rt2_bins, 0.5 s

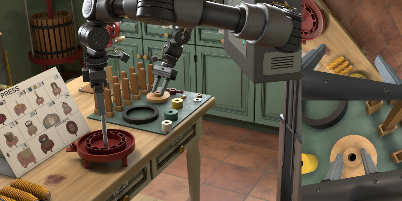R 341 -589 50, 44 36 -82, 64 -77 0, 39. L 595 151 331, 0 0 -100, 0 100 0, 110. Base. Camera 573 1552 916, -8 -92 -39, -99 12 -6

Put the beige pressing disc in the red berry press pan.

0 159 197 169 128 128 128 188 128 128 128 128 128 128 0 128 128 128
